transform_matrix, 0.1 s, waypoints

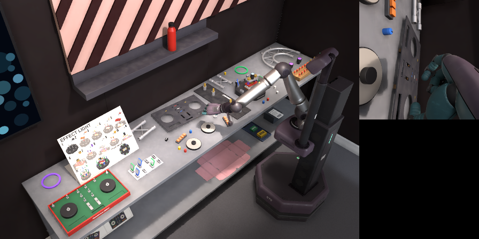R 485 450 98, 65 -24 -72, 48 86 14, 26, tips 16 18 107, 16 75 107, 7 43 74, -9 40 66, -21 39 59. Base. Camera -711 1701 1588, 57 -48 -67, -65 -76 -1
matrix: -0.590 0.484 0.647 0.485 0.444 0.863 -0.241 0.450 -0.675 0.144 -0.724 0.098; gripper: 0.026; thumb: 0.016 0.018 0.107; index: 0.016 0.075 0.107; middle: 0.007 0.043 0.074; ring: -0.009 0.040 0.066; little: -0.021 0.039 0.059
base: 0.000 0.000 0.000

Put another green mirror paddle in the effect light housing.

matrix: -0.595 0.491 0.637 0.485 0.450 0.860 -0.242 0.450 -0.666 0.142 -0.732 0.098; gripper: 0.027; middle: 0.007 0.043 0.073
base: 0.002 -0.096 0.000
